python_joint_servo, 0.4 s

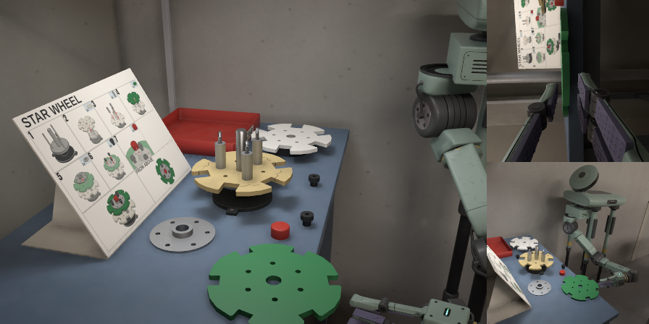R joints -117 51 38 62 62 99 166, 367 567 865, 96 -26 -7, -6 2 -100, 24. Torso joints 608. Base. Camera 371 1198 1380, 26 -88 -39, -96 -28 -1
arm.servo_j([-2.049, 0.890, 0.655, 1.085, 1.089, 1.730, 2.903])
arm.gripper.move(0.024)
torso.move(0.608)
base.move(0.000, 0.000, 0.000)

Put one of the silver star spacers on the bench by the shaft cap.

arm.servo_j([-2.017, 0.875, 0.542, 1.121, 1.207, 1.796, 2.850])
